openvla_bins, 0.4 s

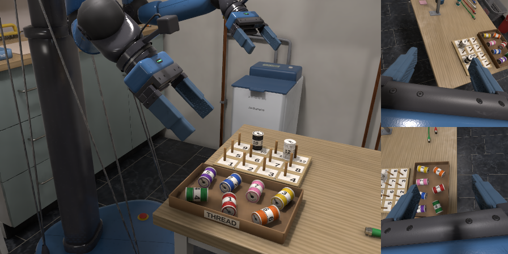R 7 -14 585, 69 73 4, -33 36 -87, 94. L 203 -227 984, 48 77 -42, -81 21 -55, 94. Base. Camera 1226, 0 -92 -40

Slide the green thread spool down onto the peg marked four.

132 131 139 139 100 169 128 128 128 128 128 128 128 255 128 128 128
